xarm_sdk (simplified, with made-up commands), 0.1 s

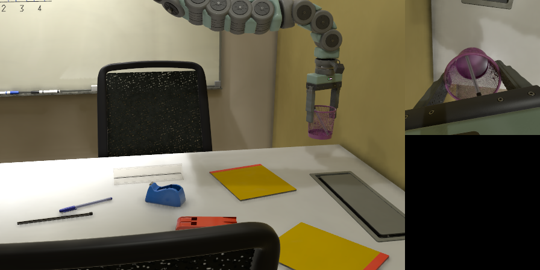R 158 580 141, 0 0 -100, 34 -94 0, 89. Base. Camera 1510 -31 535, -94 15 -31, 16 99 0
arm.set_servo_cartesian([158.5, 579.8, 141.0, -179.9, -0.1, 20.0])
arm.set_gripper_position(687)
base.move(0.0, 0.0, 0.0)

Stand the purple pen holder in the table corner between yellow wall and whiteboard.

arm.set_servo_cartesian([158.9, 579.4, 141.0, -179.9, -0.1, 20.0])
arm.set_gripper_position(649)
base.move(-3.8, 7.1, 0.0)
